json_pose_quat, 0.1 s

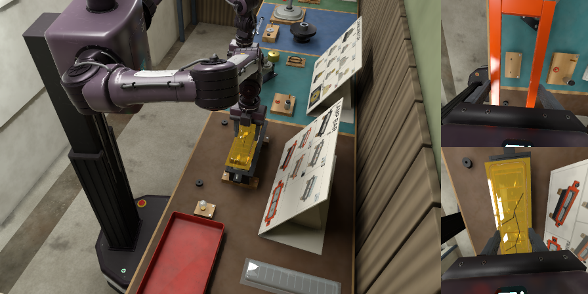R 446 -9 146, 0 0 -100, 98 -21 0, 58. L 423 356 157, 0 0 -100, 98 -21 0, 97. Base. Camera 416 -850 950, -5 69 -72, 100 7 0
{"right": {"position": [0.446, -0.009, 0.146], "rotation": [0.001, 0.779, 0.628, 0.000], "gripper": 0.058}, "left": {"position": [0.423, 0.356, 0.157], "rotation": [0.000, -0.779, -0.627, 0.002], "gripper": 0.097}, "base": [0.000, 0.000, 0.000]}

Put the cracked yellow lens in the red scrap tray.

{"right": {"position": [0.427, -0.050, 0.148], "rotation": [0.000, 0.779, 0.628, -0.001], "gripper": 0.052}, "left": {"position": [0.423, 0.356, 0.158], "rotation": [0.001, -0.779, -0.627, 0.001], "gripper": 0.089}}
